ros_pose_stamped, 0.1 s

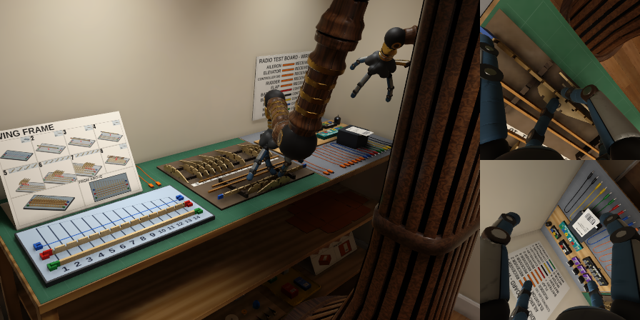R 485 -592 1092, 49 -41 -77, 12 90 -41, 195, tips 0 -110 179, 109 0 179, 0 109 179, -109 0 179. L 485 -20 802, -17 0 -99, -99 0 17, 13, tips 0 16 179, 144 0 159, 0 -16 179, -146 0 157. Base. Camera -478 1077 1483, 67 -62 -40, -66 -75 5
right_pose: {position: {x: 0.4851, y: -0.5924, z: 1.0924}, orientation: {x: 0.000, y: 0.940, z: -0.220, w: 0.262}}
right_gripper: {position: 0.1954}
right_thumb: {thumb_x: 0.0000, thumb_y: -0.1096, thumb_z: 0.1789}
right_index: {index_x: 0.1094, index_y: 0.0000, index_z: 0.1790}
right_middle: {middle_x: 0.0000, middle_y: 0.1094, middle_z: 0.1790}
right_ring: {ring_x: -0.1095, ring_y: 0.0000, ring_z: 0.1790}
left_pose: {position: {x: 0.4847, y: -0.0203, z: 0.8024}, orientation: {x: 0.705, y: -0.704, z: -0.062, w: 0.059}}
left_gripper: {position: 0.0129}
left_thumb: {thumb_x: 0.0000, thumb_y: 0.0162, thumb_z: 0.1788}
left_index: {index_x: 0.1440, index_y: -0.0001, index_z: 0.1594}
left_middle: {middle_x: -0.0002, middle_y: -0.0163, middle_z: 0.1786}
left_ring: {ring_x: -0.1462, ring_y: 0.0001, ring_z: 0.1572}
base: {forward: 0.0000, left: 0.0000, turn_left: 0.000}

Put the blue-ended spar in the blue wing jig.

right_pose: {position: {x: 0.4851, y: -0.5926, z: 1.0922}, orientation: {x: 0.000, y: 0.940, z: -0.220, w: 0.262}}
right_ring: {ring_x: -0.1094, ring_y: 0.0000, ring_z: 0.1790}
left_pose: {position: {x: 0.4846, y: -0.0195, z: 0.7991}, orientation: {x: 0.705, y: -0.704, z: -0.061, w: 0.059}}
left_gripper: {position: 0.0131}
left_thumb: {thumb_x: 0.0000, thumb_y: 0.0163, thumb_z: 0.1788}
left_index: {index_x: 0.1465, index_y: -0.0001, index_z: 0.1570}
left_middle: {middle_x: -0.0002, middle_y: -0.0165, middle_z: 0.1786}
left_ring: {ring_x: -0.1463, ring_y: 0.0001, ring_z: 0.1571}
